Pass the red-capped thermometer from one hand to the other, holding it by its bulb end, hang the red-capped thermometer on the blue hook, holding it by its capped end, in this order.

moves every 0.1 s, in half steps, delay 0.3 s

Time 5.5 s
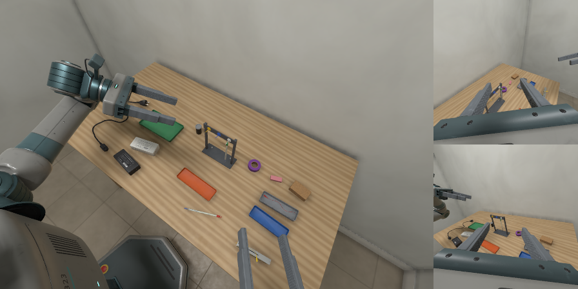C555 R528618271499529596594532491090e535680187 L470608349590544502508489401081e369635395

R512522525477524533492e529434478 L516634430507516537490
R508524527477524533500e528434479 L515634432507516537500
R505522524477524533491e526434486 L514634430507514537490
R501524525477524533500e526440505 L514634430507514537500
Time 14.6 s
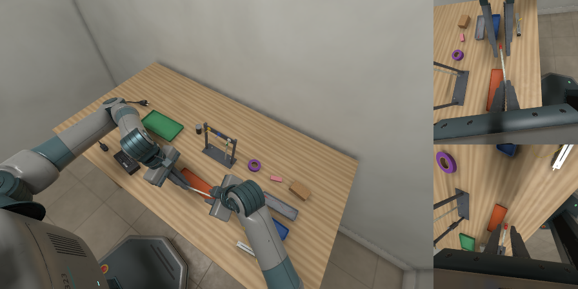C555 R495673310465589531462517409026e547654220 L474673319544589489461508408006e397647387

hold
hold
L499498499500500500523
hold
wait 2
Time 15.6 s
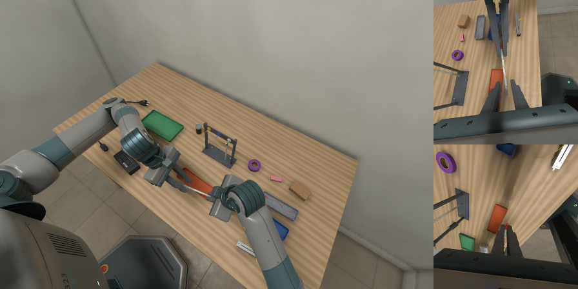C555 R495673310465589531462517409007e547654220 L474673319544589489461508408036e397647387

R499490513504490487500 L429452549500500500504
R499486521505484483500 L413456569
R499482530508478477500 L405466581
R501478537509474473500 L408472580
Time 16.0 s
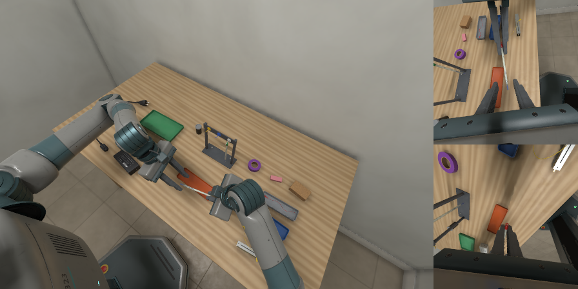C555 R496673310466589530464518408007e547653221 L470668322544589489461508408047e394644388

R501476540510472469500 L420480570
R503476541510470466500 L438484551501500501500
R501478542512470464500 L460490534
R504480542512468464500 L479492516
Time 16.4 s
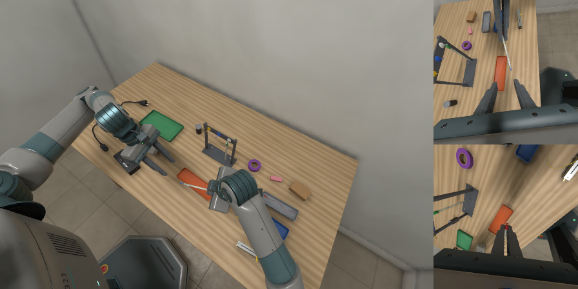C555 R496670315474592530478525406007e547650227 L455663334544589489461508408047e373640394

R503480544513468466500
R506480544512468467500
R503482544512470467500
R503484544512470467500
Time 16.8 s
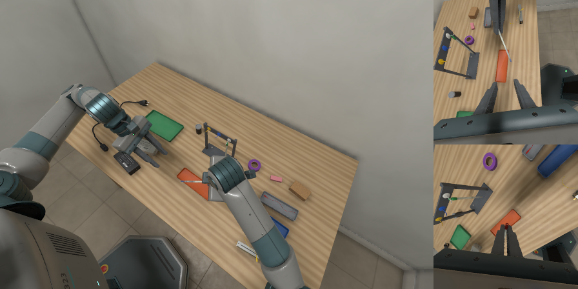C555 R496667322487594533501533406007e545644236 L449661340544589489461508408047e360638394

R503484544512468464500
R503486544512468464500
R503486544510468466500
R503488544512470467500
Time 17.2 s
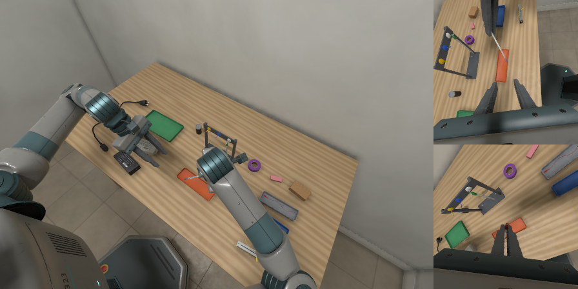C555 R497665330498593537523536410007e544639243 L448661340543589489461508408047e360638394

R501490545512470467500
R501492545513468466500
R501492545513468466500
R501494545512468467500
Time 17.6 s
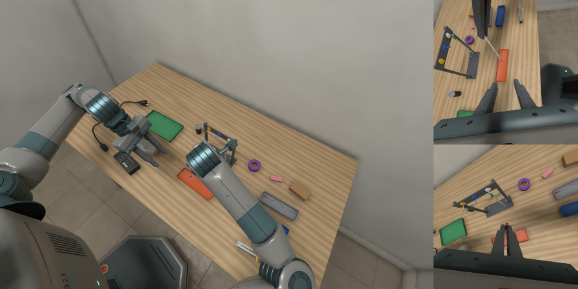C555 R498663337509590543546534418007e542635248 L448661340543589489461508408047e360638394

R500496544512468467500
R500496544512468467500
R500498544512468467500
R498498545512468467500
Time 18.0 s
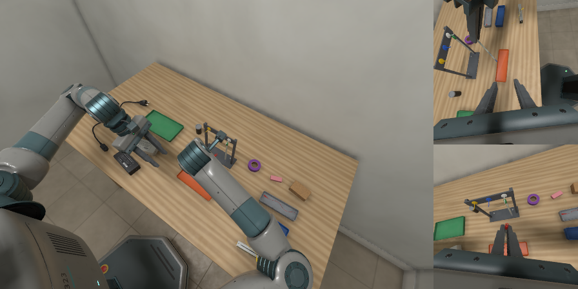C555 R498662345517585551566529430007e541633252 L448661340543589489461508408047e360638394

R498500545512470467500
R498502545512470467500
R500502541510472469500
R500502535510474471500
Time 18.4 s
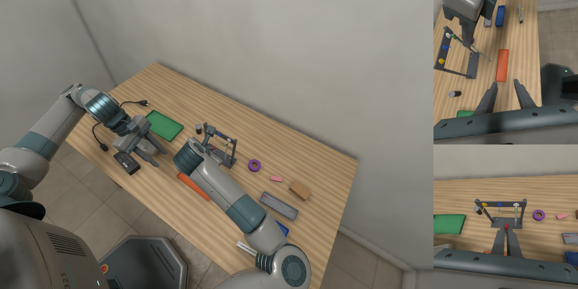C555 R498662353522578559581518445007e540632254 L448661340543589489461508408047e360638394

R499502527508480477500
R498502520507484484500
R499502513504490490500
R500500506503494494500
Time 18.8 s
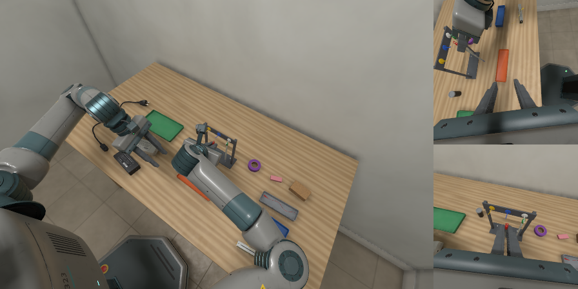C555 R498663360525570567591506459007e539632255 L448661340543589489461508408047e360638394

hold
hold
hold
hold
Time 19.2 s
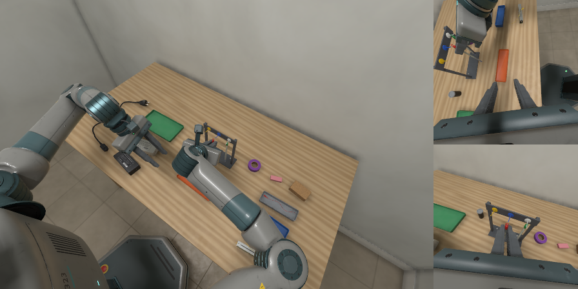C555 R498663363526567570594501465007e539633256 L448661340543589489461508408047e360638394

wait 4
R501498496 L501498496
hold
hold
L501498496
hold
hold
R503500503
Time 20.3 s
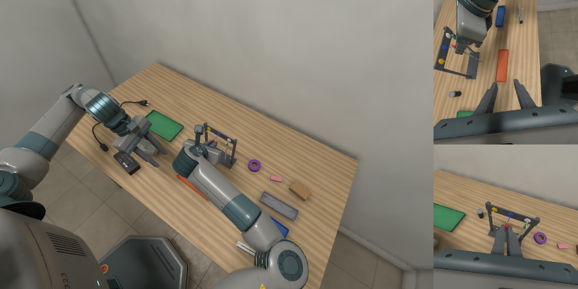C555 R498663362525567570594501465007e539633255 L449661340543589489461508408047e360638394

R506502508
R507504510
R507504510
R506504508
R506504508503500500500
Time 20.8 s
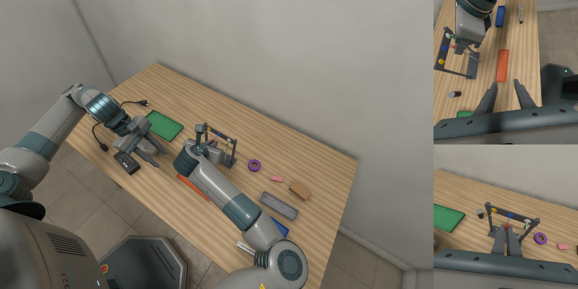C555 R499664363525567570594501465007e539633255 L449661340543589489461508408047e361638394

R506506508504500498500
R507506507508500497500
R509504508513500495500
R509502508515500492500
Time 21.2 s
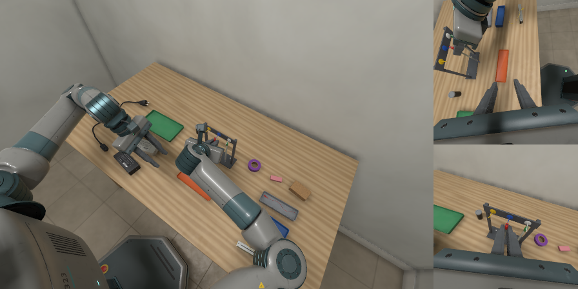C555 R500665365525567570594501465007e538634256 L449661340543589489461508408047e361638394

R507500510515500492500
R506498508514500494500
hold
hold
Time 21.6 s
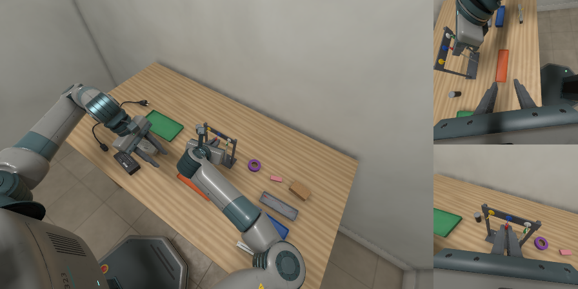C555 R501666367527561574594501465007e539637255 L449661340543589489461508408047e361638394

R499498499
hold
hold
hold
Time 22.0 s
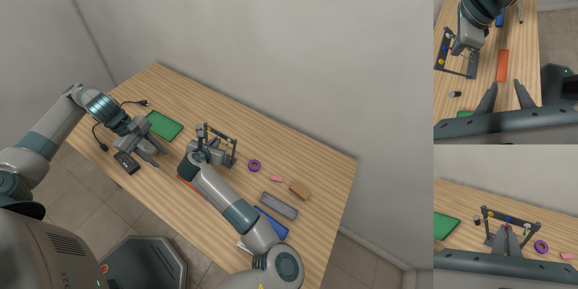C555 R502666368529557577594501465007e539639254 L449661340543589489461508408047e361638394

R500498497500500500523
hold
hold
hold
hold
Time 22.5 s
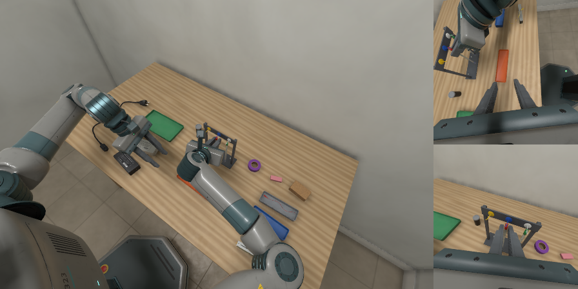C555 R502666368529557577594501465027e539639254 L449661340543589489461508408047e361638394

R497494489
R492490476e507494490
R486482457e510484487
R478472441500500500507 Le500498500
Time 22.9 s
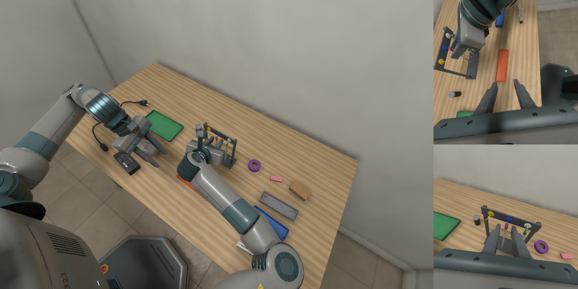C555 R502666368529557577594501465030e539639254 L449661340543589489461508408047e361638394

R475458427
R472446419500500500506
R472442422
R475446430500500500507
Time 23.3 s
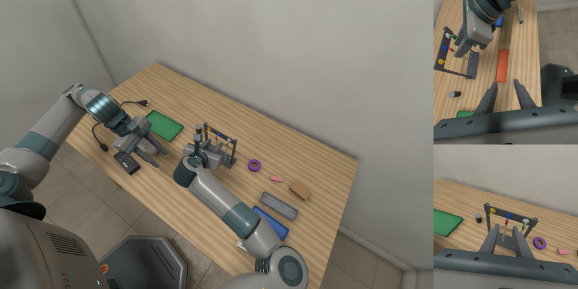C555 R499663362529557577594501465037e540637252 L449661340543589489461508408047e361638394

R480456445
R486468459
R491480475
hold
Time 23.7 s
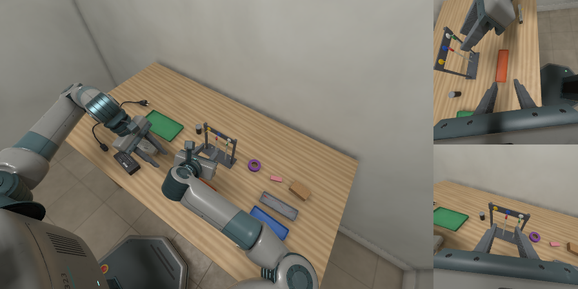C555 R495654350528557577594501465050e542632249 L449661340543589489461508408047e360638395

hold
hold
hold
hold
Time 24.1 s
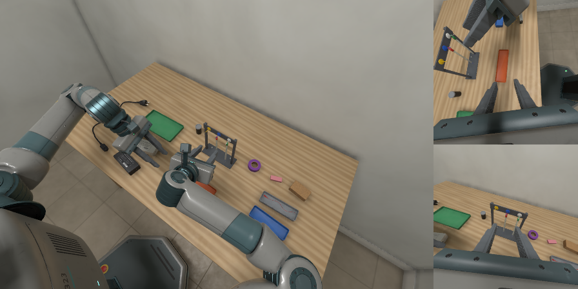C555 R494651346529557577594501465050e543630248 L449661340543589489461508408047e360638395

hold
hold
hold
hold
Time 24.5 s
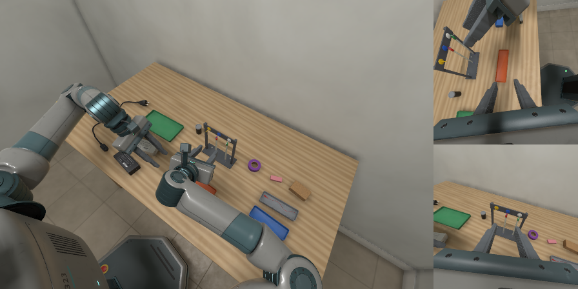C555 R493651346529557577594501465050e543630248 L449661340543589489461508408047e360638395

hold
hold
hold
hold
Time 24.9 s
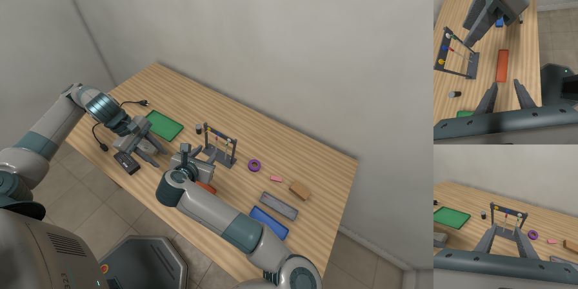C555 R493651346529557577594501465050e543630248 L449661340543589489461508408047e360638395

hold
hold
hold
hold
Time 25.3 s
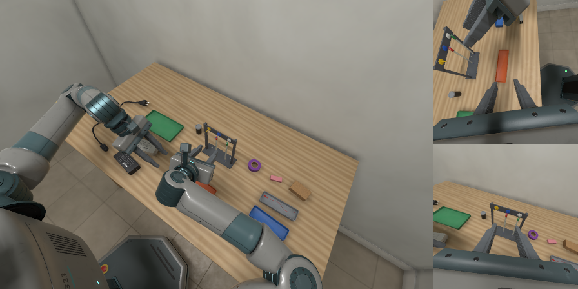C555 R493651346529557577594501465050e543630248 L449661340543589489461508408047e360638395

hold
hold
hold
hold
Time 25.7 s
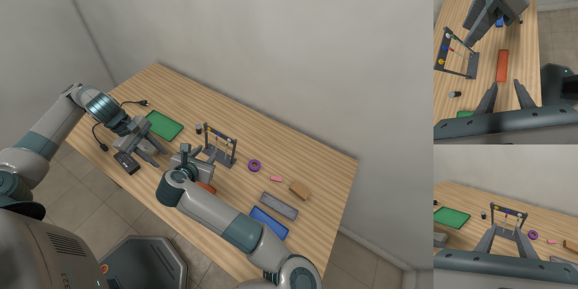C555 R493651346529557577594501465050e543630248 L449661340543589489461508408047e360638395

done
